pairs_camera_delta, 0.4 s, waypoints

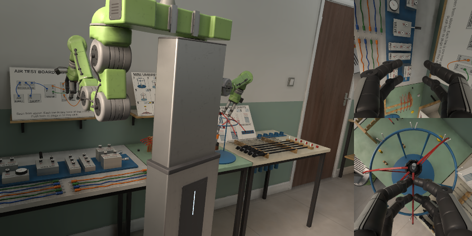R 320 -28 1774, -40 87 29, 23 -21 95, 0, tips 18 -7 147, 18 9 146, -18 7 146, -18 -8 146. L -512 -117 1350, -28 82 50, -50 -57 65, 40, tips 18 28 147, 18 -28 146, -18 -28 147, -18 28 146. Base. Camera 639, 7 -97 -22

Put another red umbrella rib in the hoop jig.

R: position x=+0 y=+0 z=+0 grip=+5 thumb thumb_x=+0 thumb_y=-3 thumb_z=-1 index index_x=+0 index_y=+3 index_z=-1 middle middle_x=+0 middle_y=+3 middle_z=-1 ring ring_x=+0 ring_y=-3 ring_z=+0 | L: position x=+0 y=+0 z=+0 rotation rx=+0.0 ry=+0.3 rz=+0.2 thumb thumb_x=+0 thumb_y=+0 thumb_z=+0 index index_x=+0 index_y=+0 index_z=+0 middle middle_x=+0 middle_y=+0 middle_z=+0 ring ring_x=+0 ring_y=+0 ring_z=+0 | base forward=+0 left=+0 turn_left=+0.0
